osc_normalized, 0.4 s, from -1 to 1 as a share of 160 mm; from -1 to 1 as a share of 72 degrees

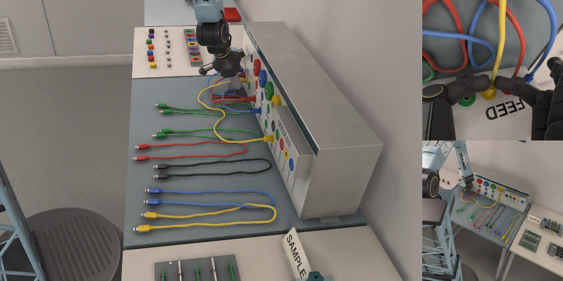R 795 -71 896, 53 16 -83, 27 90 34, 3, tips 0 -15 157, 30 96 176, 0 11 160, -30 107 171. Camera 35 -1026 1566, 44 65 -62, 84 -54 3

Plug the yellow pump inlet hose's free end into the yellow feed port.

[0.000, 0.000, 0.000, 0.000, 0.000, 0.000, 0.68, 0.000, -0.081, 0.016, 0.000, 0.136, -0.085, 0.000, 0.094, 0.015, 0.000, 0.089, -0.071]
